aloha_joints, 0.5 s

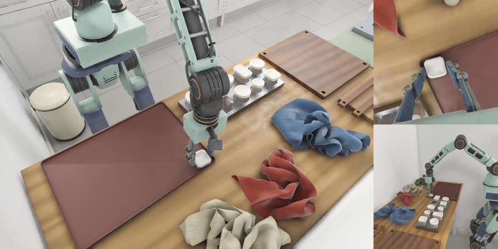R joints -17 50 -21 86 22 48 -5, 597 28 36, 0 1 -100, -13 -99 -1, 55. Torso joints 399. Base. Camera 868 -256 669, -48 40 -78, 62 79 2
[-0.289, 0.881, -0.365, 1.500, 0.391, 0.830, -0.089, 0.40, 0.399, 0.000, 0.000, 0.000]

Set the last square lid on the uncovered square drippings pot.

[-0.293, 0.860, -0.369, 1.501, 0.382, 0.849, -0.082, 0.40, 0.399, 0.000, 0.000, 0.000]
